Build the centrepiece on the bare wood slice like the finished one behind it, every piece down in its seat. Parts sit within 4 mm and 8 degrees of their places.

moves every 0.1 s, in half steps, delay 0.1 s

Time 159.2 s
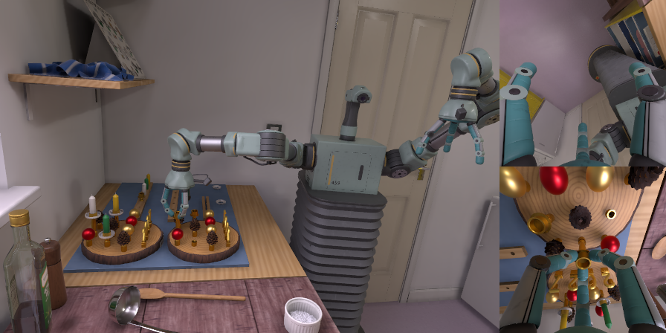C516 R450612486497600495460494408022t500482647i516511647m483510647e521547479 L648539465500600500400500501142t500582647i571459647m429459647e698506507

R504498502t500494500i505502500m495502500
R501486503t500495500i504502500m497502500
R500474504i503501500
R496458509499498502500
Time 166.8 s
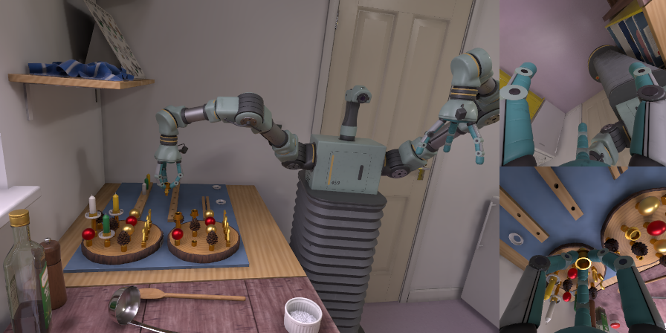C516 R436596511497600500554501416018t500484645i515509646m485509647e503523501 L648539465500600500400500501142t500582647i571459647m429459647e698507507

R593492395e591506442
R595498395
R595504395499500497500
R595510395
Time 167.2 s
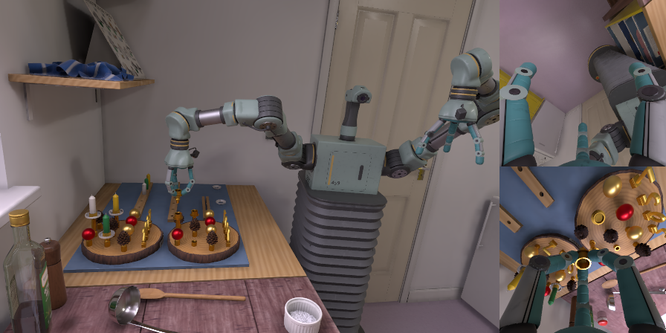C516 R450596493498600500554501416018t500484645i515509646m485509647e518524492 L648539465500600500400500501142t500582647i571459647m429459647e698506507

R590522400
R582536409
R563552432499500497500t500515492i476489485m524485483
R542562455e531546470
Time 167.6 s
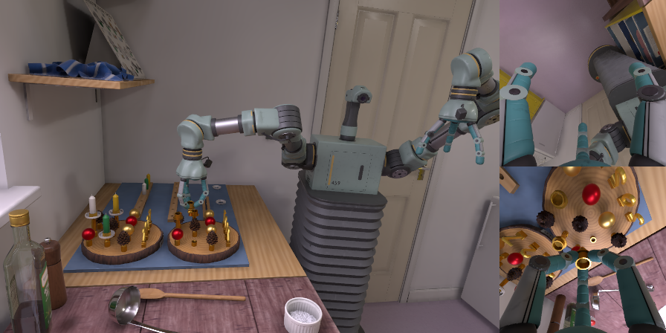C516 R463600477499600500554500416018t500484645i515509646m485509647e531528483 L648539465500600500400500501142t500582647i571459647m429459647e698506507

R521558478
R510548493
R502532501
R501520503
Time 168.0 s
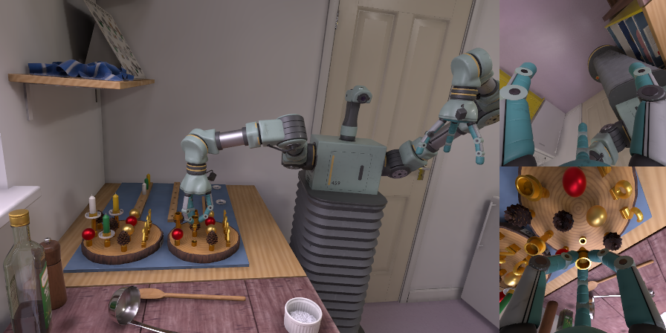C516 R467609473500600500554500416018t500484645i515509646m485509647e535534479 L648539465500600500400500501142t500582647i571459647m429459647e698506507

R501510503
R502504501
hold
R501500503
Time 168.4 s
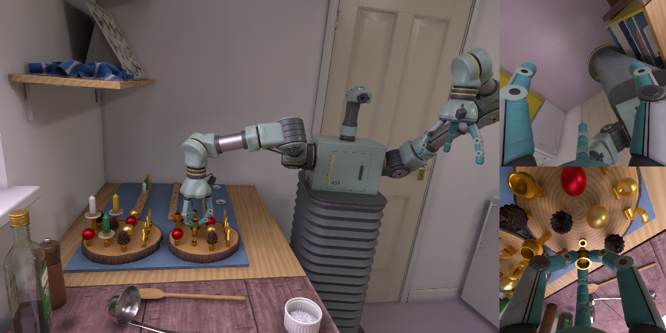C516 R467612473500600500554499416018t500484645i515509646m485509647e534536479 L648539465500600500400500501142t500582647i571459647m429459647e698506507

hold
hold
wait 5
Rm525486482
hold
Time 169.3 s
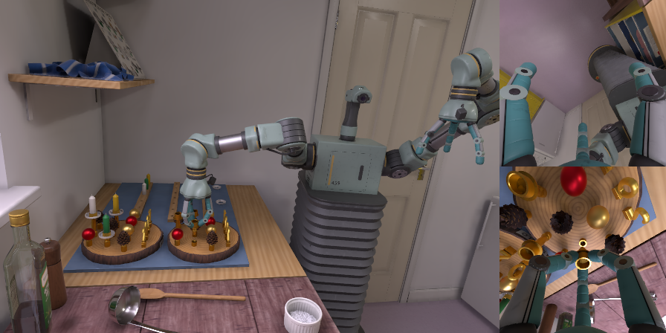C516 R466612473500600500554499416018t500484645i515509646m485509647e534537478 L648539465500600500400500501142t500582647i571459647m429459647e698506507

hold
R501502503
R501508503497500501500
R500516504494500499500
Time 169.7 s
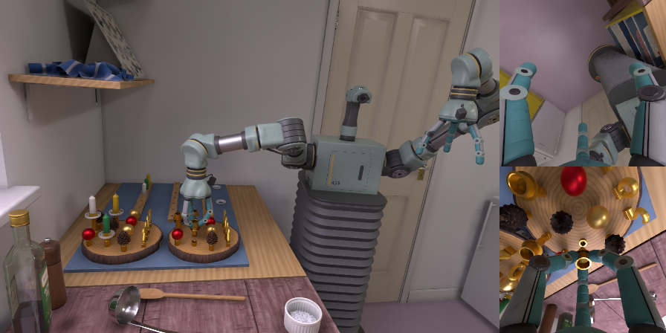C516 R466612473500600500554499416018t500484645i515509646m485509647e534537478 L648539465500600500400500501142t500582647i571459647m429459647e698506507

R500520504489500500500
R500524504
R500526504494500499500
R503524503
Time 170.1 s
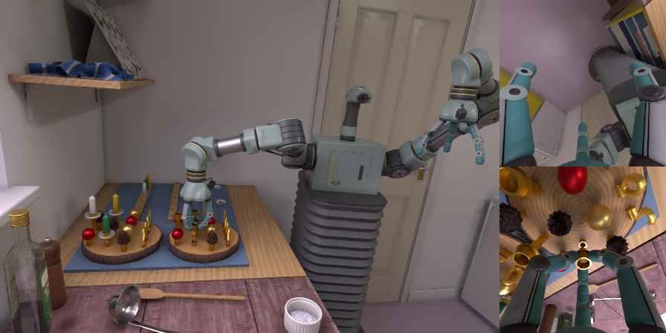C516 R466615473500600495554496416018t500484645i515509646m485509647e534538478 L648539465500600500400500501142t500582647i571459647m429459647e698506507

R503520503
hold
R501504503
hold
